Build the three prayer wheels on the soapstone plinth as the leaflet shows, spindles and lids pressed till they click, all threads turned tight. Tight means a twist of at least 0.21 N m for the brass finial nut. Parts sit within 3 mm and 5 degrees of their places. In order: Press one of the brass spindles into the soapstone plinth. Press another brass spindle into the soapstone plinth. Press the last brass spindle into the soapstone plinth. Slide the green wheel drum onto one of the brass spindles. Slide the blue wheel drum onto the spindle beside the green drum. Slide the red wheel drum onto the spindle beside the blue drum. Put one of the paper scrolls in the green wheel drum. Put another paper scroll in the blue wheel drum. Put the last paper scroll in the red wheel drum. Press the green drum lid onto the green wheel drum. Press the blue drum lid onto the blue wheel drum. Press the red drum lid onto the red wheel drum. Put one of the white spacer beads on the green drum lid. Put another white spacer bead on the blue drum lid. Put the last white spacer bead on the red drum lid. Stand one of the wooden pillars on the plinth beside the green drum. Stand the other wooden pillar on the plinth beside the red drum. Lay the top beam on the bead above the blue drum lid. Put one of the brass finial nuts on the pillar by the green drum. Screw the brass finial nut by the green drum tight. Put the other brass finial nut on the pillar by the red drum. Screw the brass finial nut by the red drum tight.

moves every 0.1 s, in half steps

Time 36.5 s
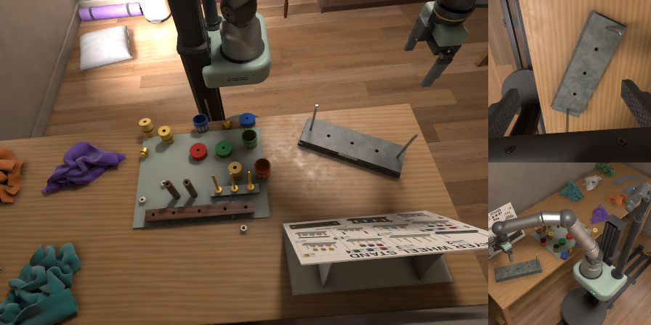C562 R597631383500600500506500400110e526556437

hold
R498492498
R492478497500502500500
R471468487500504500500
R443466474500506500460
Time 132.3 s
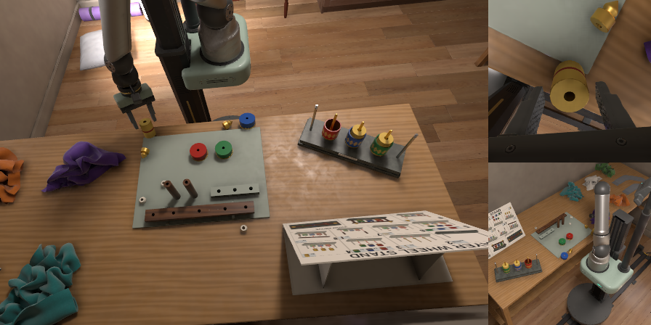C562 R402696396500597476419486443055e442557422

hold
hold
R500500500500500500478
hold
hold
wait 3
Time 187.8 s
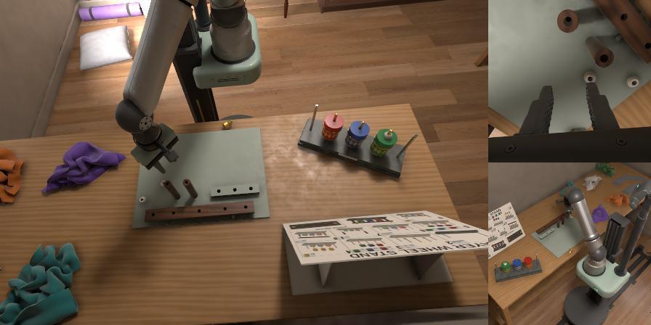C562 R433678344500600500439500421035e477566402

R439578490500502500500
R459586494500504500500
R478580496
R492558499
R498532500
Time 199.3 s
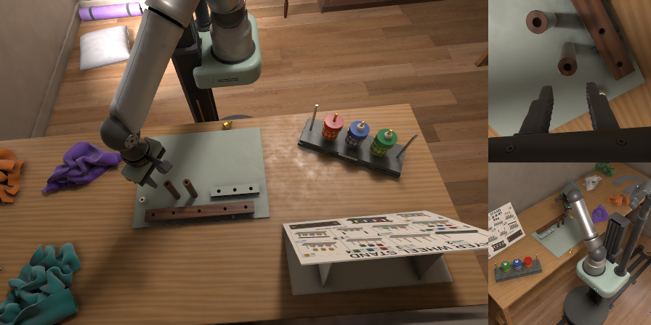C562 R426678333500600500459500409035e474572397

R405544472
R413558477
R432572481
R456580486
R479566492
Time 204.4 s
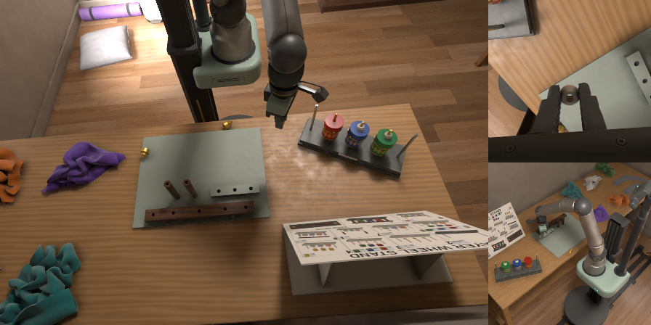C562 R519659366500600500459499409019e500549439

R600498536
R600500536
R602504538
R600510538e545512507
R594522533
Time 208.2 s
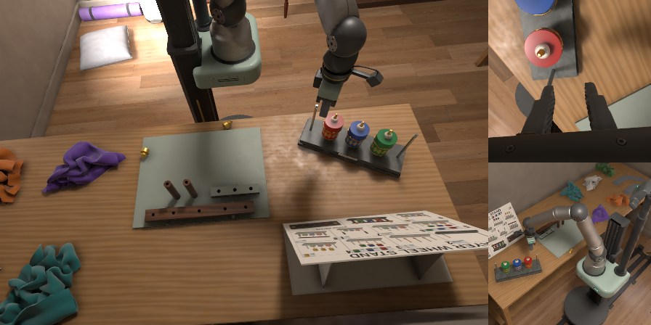C562 R544659374500600500459500409032e508551441

R407480457
R405490457
R407496457
R405502457
R405506457
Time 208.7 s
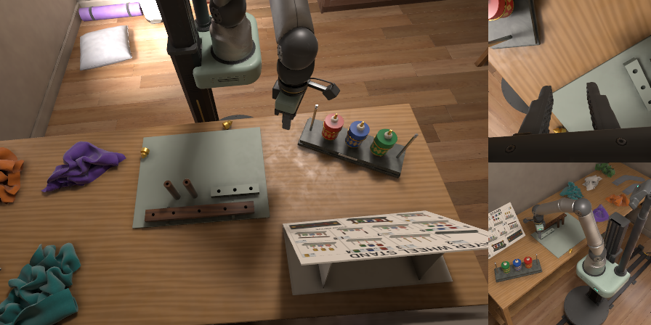C562 R518656363501600500459500409036e500549438

R405508457
R407508457
R407510457
R405512457
R405512457
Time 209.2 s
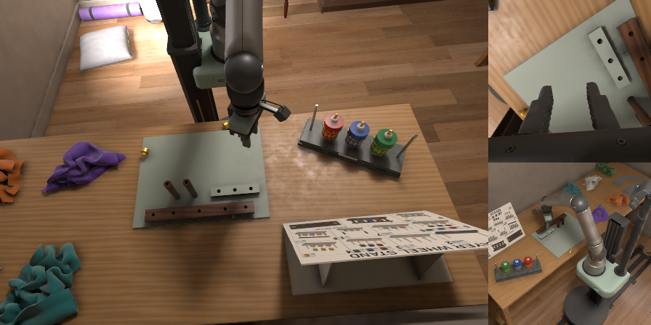C562 R492658352501600500459500409036e496552429

R407514457
R407516457
R407518457
R407522457
R409528459
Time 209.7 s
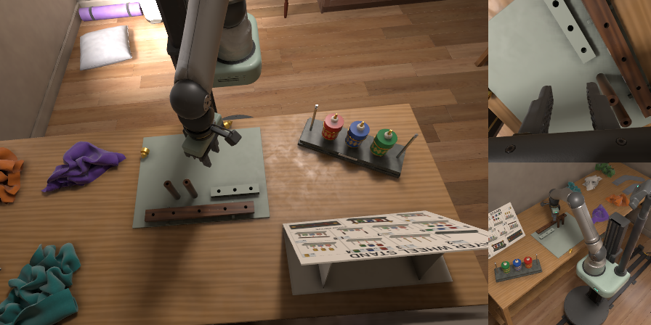C562 R466663341501600500459500409036e490558414

R412534461
R424546466
R441554472
R466548483
R487534495
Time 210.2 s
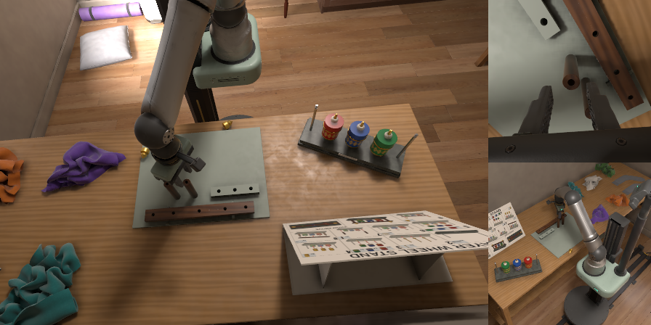C562 R448675333501600500459500409036e483568401

R500518500
hold
hold
hold
R500508500
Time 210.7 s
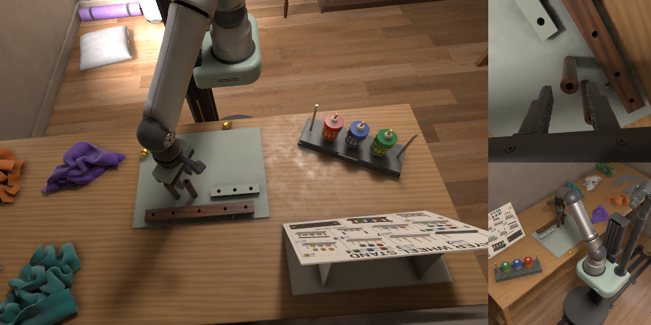C562 R448678333500600500459500409036e482569400

R502518500
R502524500
R500524500
R500524500
R500524500e509514487
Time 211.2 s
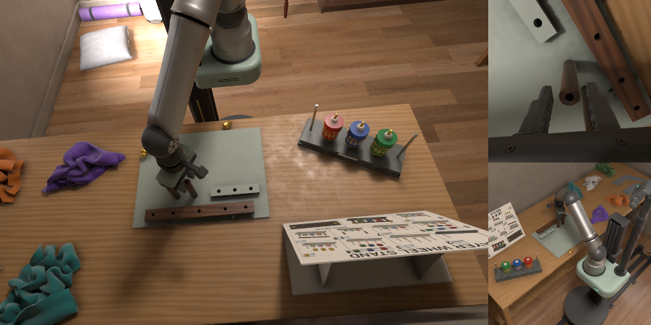C562 R448684333500600500459500409036e482571397

R500522500e509512487
R500520500e501510492
Re498504496
hold
R502500500500500502473
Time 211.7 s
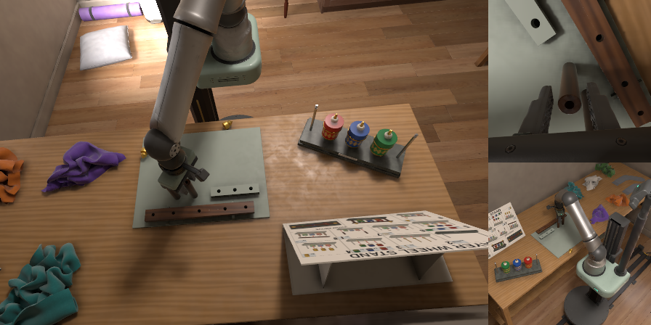C562 R448687333500600500459500409036e483573395

hold
R500500500
hold
hold
hold
R500486500
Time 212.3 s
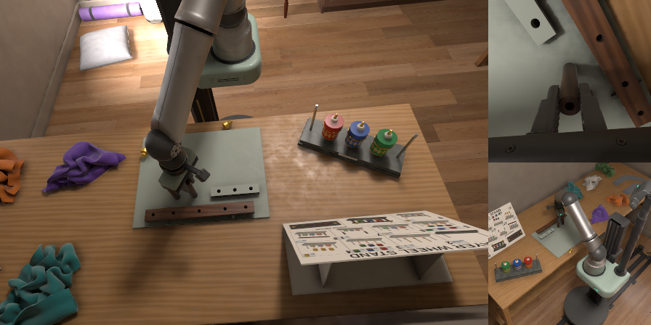C562 R448687333500600500459500409020e483573395

R502468500
R516446502
R535430506
R562432512
R582444516
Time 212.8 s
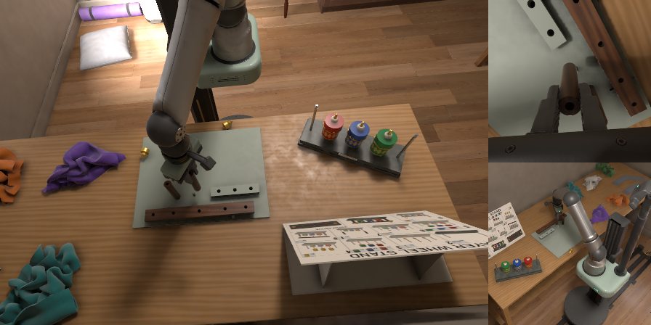C562 R456673334500600499459499409020e488566404

R594454516
R596460518
R598464518
R600468518
R600470518
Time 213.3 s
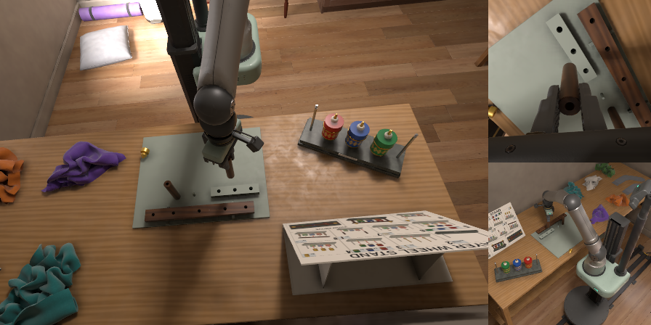C562 R482662338499600500459499409020e498559416

R600470518
R602472518
R602474518
R600476518
R600476518
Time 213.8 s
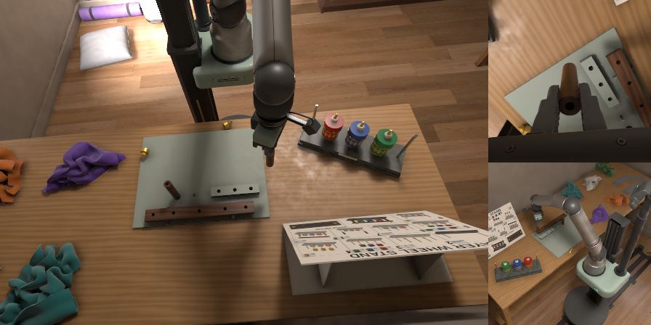C562 R510655343499600500459499409020e505556424

R602474518
R603476520
R602476518
R602478518
R600478518
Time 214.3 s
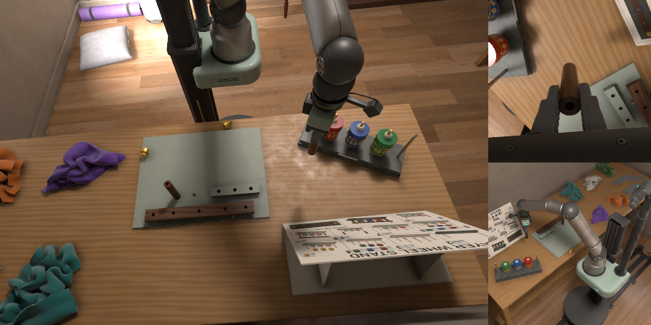C562 R536648346499600500459499409020e513557428

R602478518
R602478518
R603480520
R603480520e547526503
R602482518
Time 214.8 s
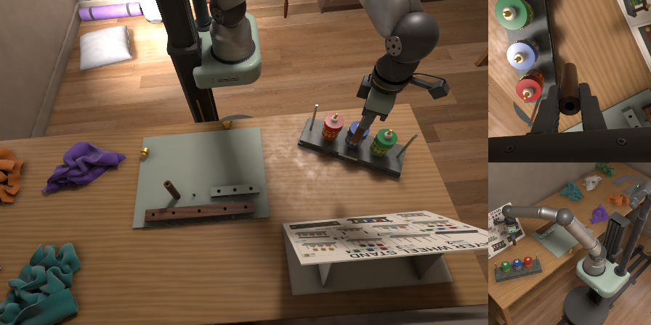C562 R567642351499600500459499409020e525563429

R604486517
R602488518
R605492519
R603498520
R596512518
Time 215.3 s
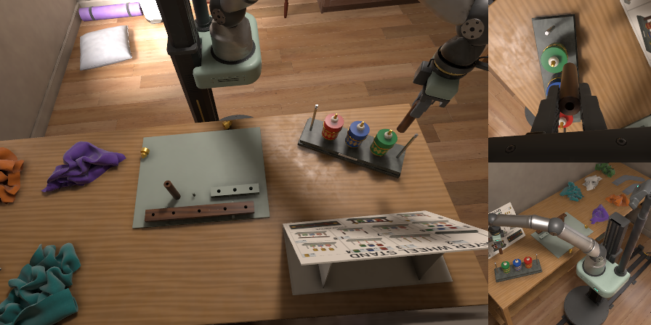C562 R596639356499600500459499409020e538575426

R584524513
R553530509
R520530502
R502516500
R500506500
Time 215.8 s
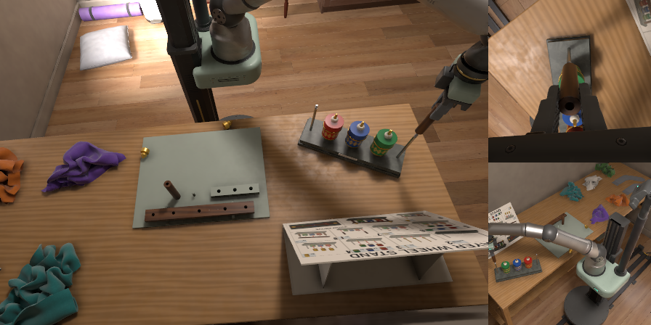C562 R608645358500600500459500409020e545584423

hold
hold
R500508500
R500516500500500498500
R500518500
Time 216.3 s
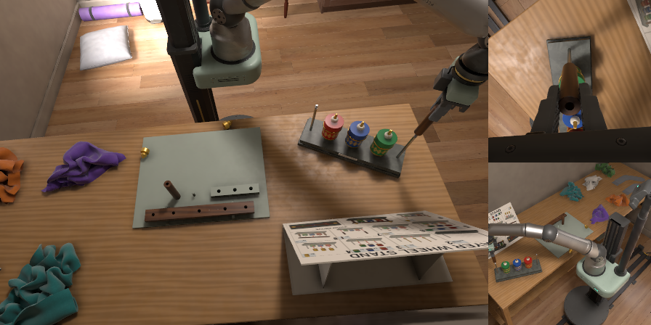C562 R608647358500600500459500409020e545584423

R500516500
R500518500
R500518500
R500516502
R500514502
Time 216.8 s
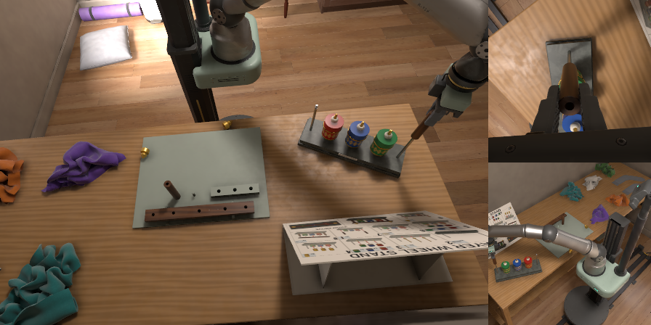C562 R608652358500600500459500409020e546584423

hold
hold
hold
R500512500
R500526500
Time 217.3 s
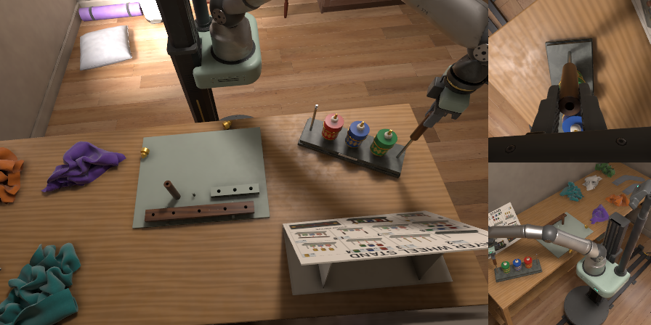C562 R608654358501600499459500409020e546584423

R500544500
R500554500
R500560500
R500560500
R500562498
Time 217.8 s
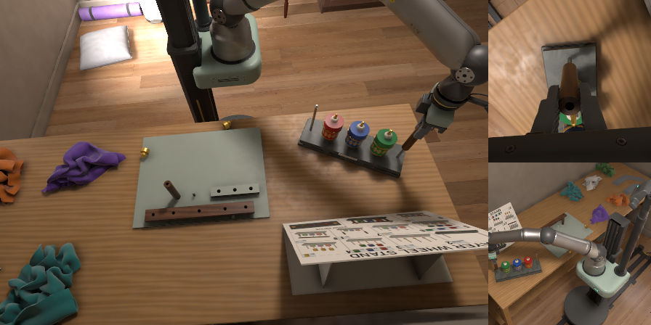C562 R608668358500600500459500409020e548588423

R500558498
R500550500
R500538500e510514503
R500526500
R500518500
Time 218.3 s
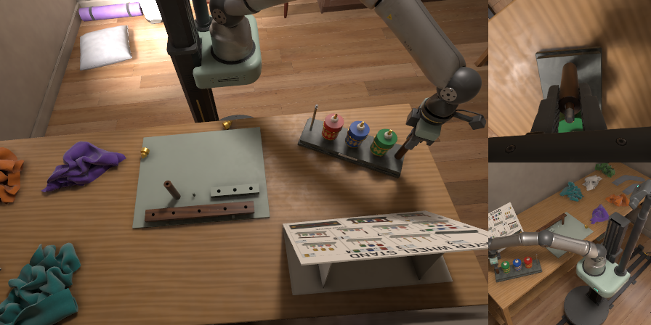C562 R608681358500600500459500409020e551592422

R498508500
hold
hold
R500504500500502502513
hold
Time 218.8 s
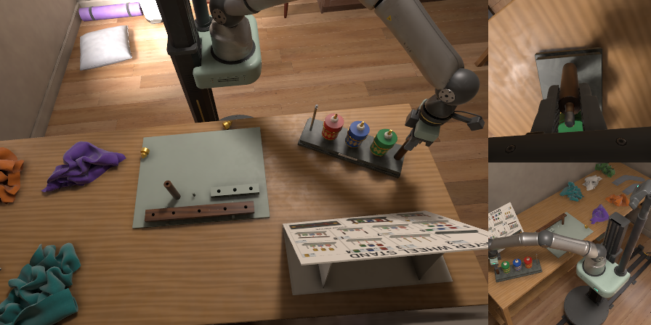C562 R608681358500600499459500409020e551593422

R498504500500500500500
hold
hold
hold
R500496500
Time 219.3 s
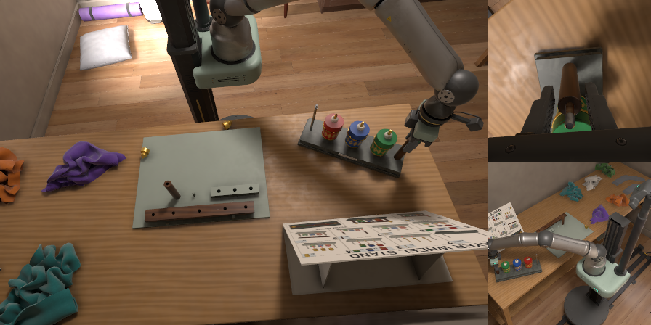C562 R608682358500600499459500409033e551593422

R500484500
R500468500
R496442498
R490420497
R471410495
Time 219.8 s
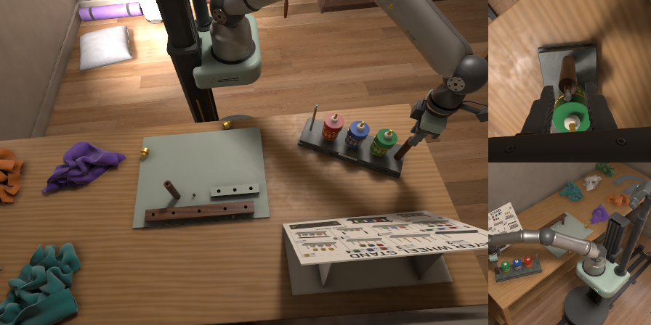C562 R607670358501600499459499409033e548587423

R449416491
R426430487
R412446487
R406462484
R400472482500500502503
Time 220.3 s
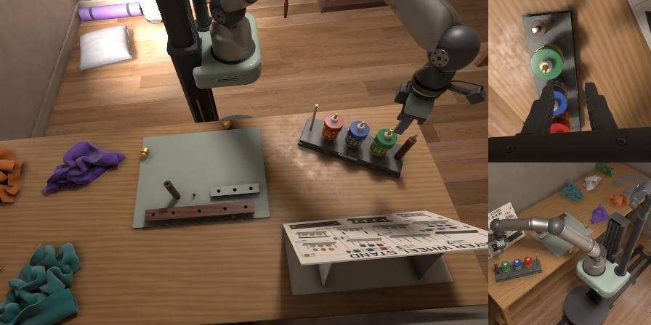C562 R587652355501600499459500409033e535571426

R398482482
R398488484
R396494483
R393498481
R395502481
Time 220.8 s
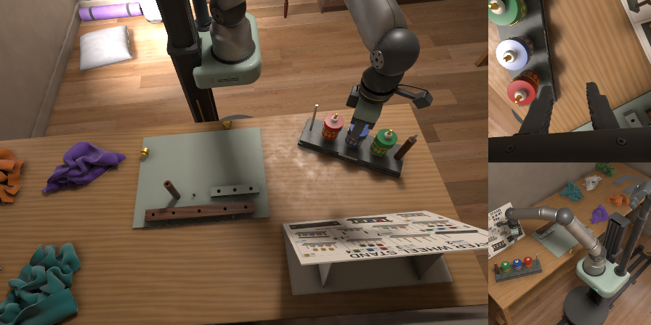C562 R558650350500600499459499409036e521561428

R398506482e464482500
R398508482e468486497
R396508483e465488494
R396510483e465490492
R396512483e467492489
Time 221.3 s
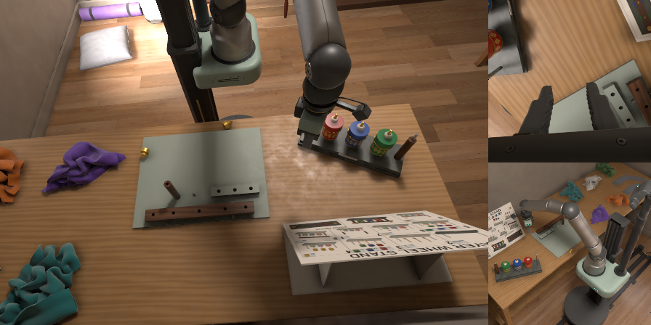C562 R529652346500600499459500409036e511557427

R398512482
R398512482
R396512483
R395514481
R396514483
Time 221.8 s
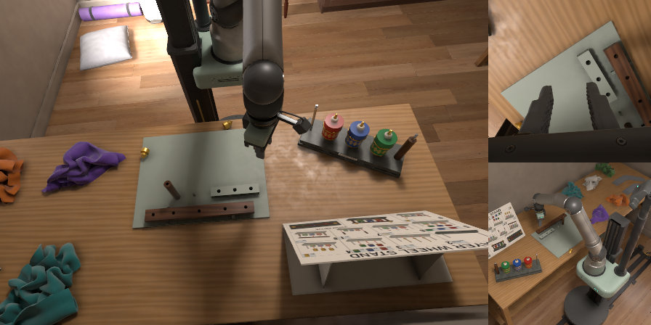C562 R500655342500600499459500409036e502556423

R398514482
R398516482
R397518480
R398518482
R398520482
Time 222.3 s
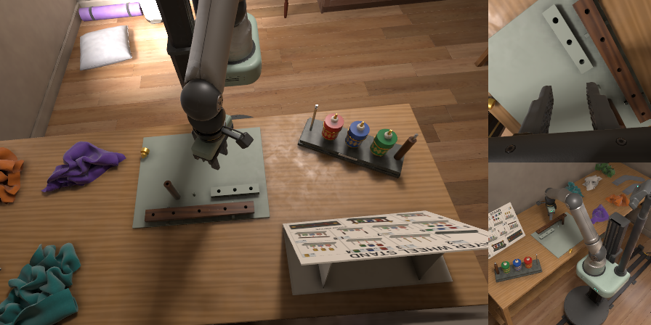C562 R472660338500600499459500409036e493559415

R398522482
R400524482
R400530484
R404534484
R414544485
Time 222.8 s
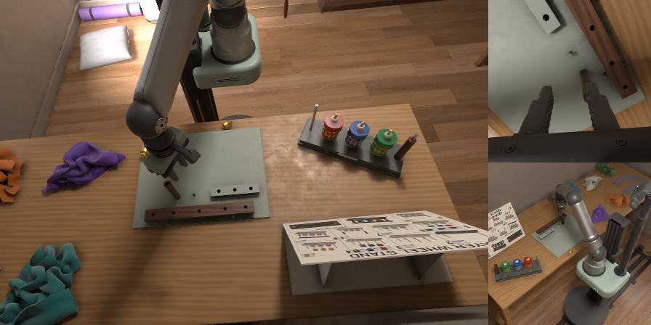C562 R444667334500600500459500409036e482565404

R428550487
R457546492500500500500
R484534498
R498518500e507510489
Re510504495
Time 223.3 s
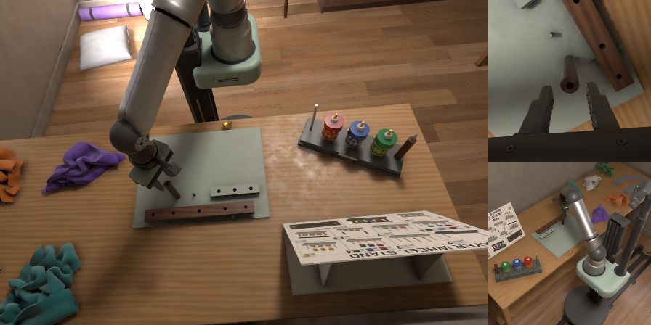C562 R434678332500600500459500409036e477572397

hold
hold
R500508500
R500518500
R500524500
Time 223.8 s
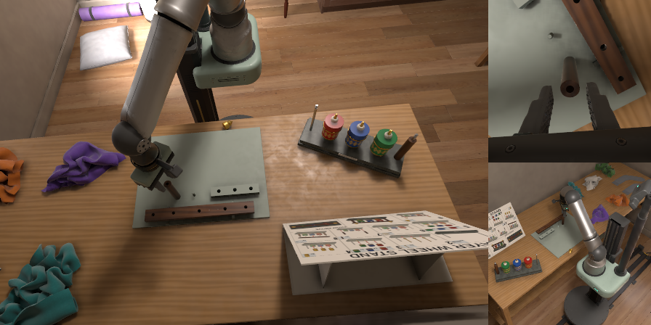C562 R434680332500600500459500409036e477573396

R502524500
R502524500
R500524500
R498522500
R500518500
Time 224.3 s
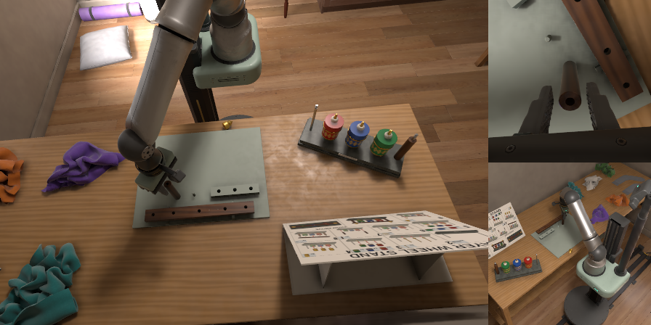C562 R434687332500600500459500409036e476575393

hold
hold
R500500500500500500473
hold
hold
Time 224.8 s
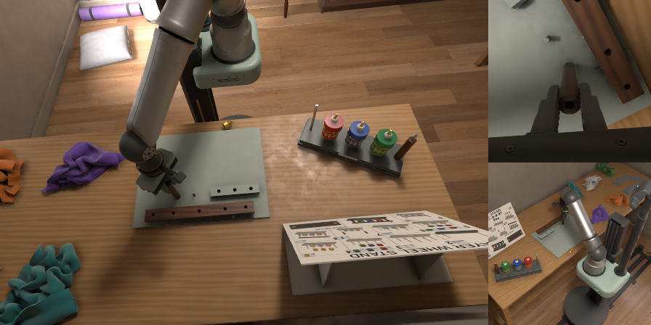C562 R434687332500600500459500409020e476576393

hold
hold
hold
R500488500
R502470502
R513444507
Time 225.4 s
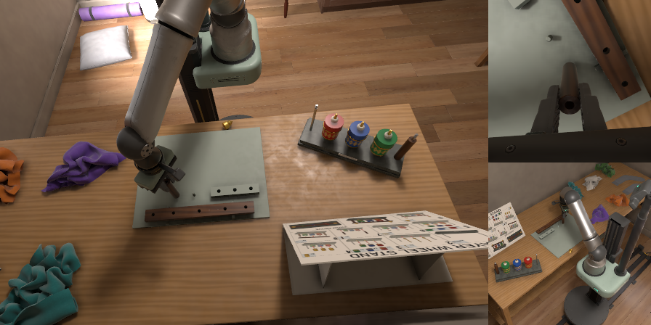C562 R435683332500600499459499409020e476575394

R528426515
R549426527
R568436535
R579446540
R581454544
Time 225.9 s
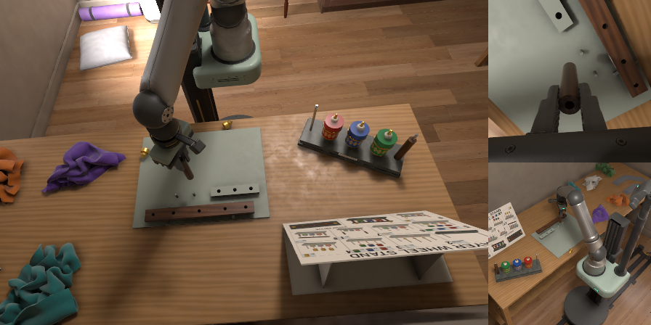C562 R451665341500600499459499409020e485561409

R585458546
R587460545
R587464545
R587468545
R589468547
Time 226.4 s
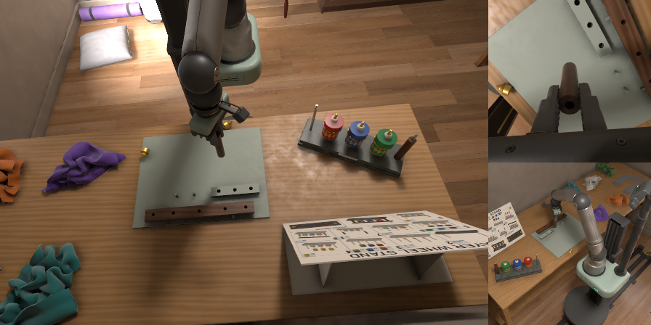C562 R476655353500600499459499409020e491551428

R589468547
R589470547
R589470547
R589470547
R587470547
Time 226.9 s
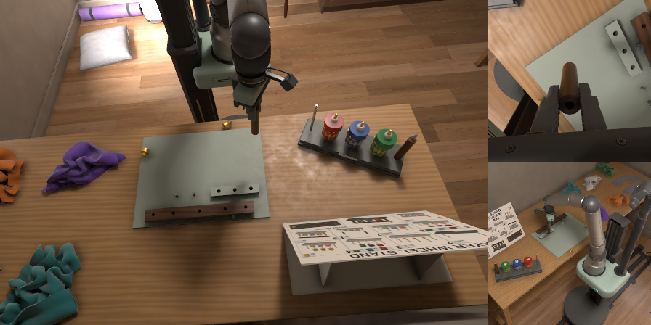C562 R500647365500600499459499409020e490546444

R589472547
R591474547
R591476547
R589478547
R591482547
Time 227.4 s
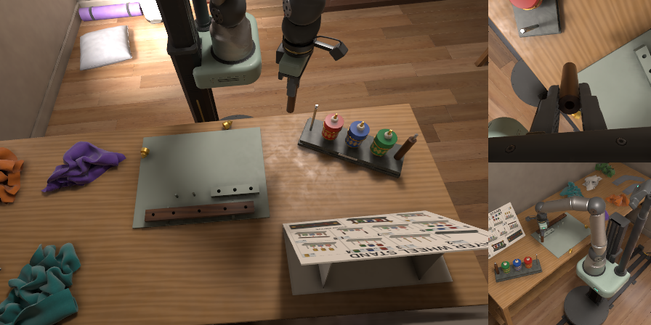C562 R526640378500600499459499409020e489544452

R591490547
R585508546
R572524539
R545530524
R517528508
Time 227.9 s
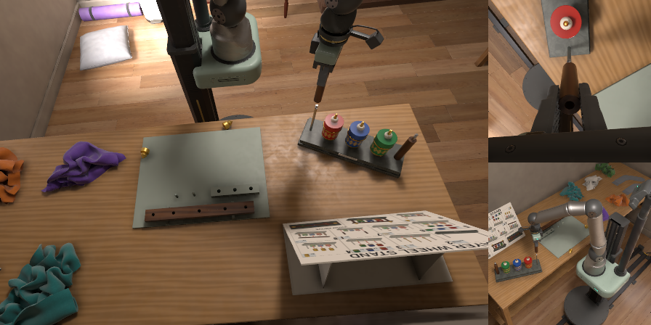C562 R544644387500600500459500409020e494545452

R502518502
hold
hold
hold
R500508498
R500516498
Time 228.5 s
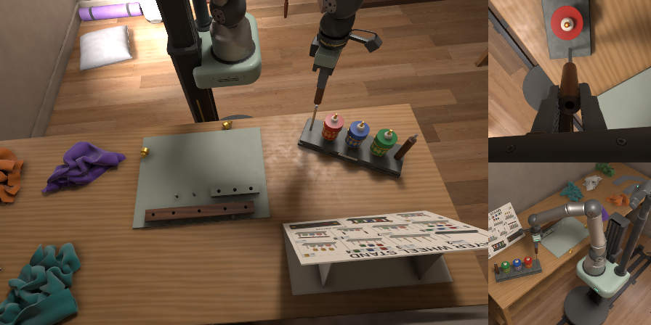C562 R544646387500600500459500409020e495545451

R500518498
R500518498
R500518500
R500518500
R500516500
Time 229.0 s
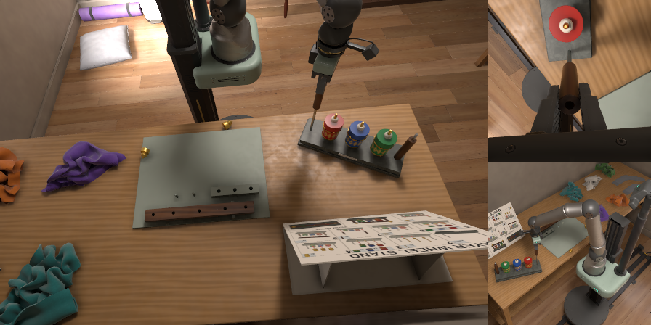C562 R544651387500600500459500409020e498546449

R500512500
R500508500
hold
hold
hold
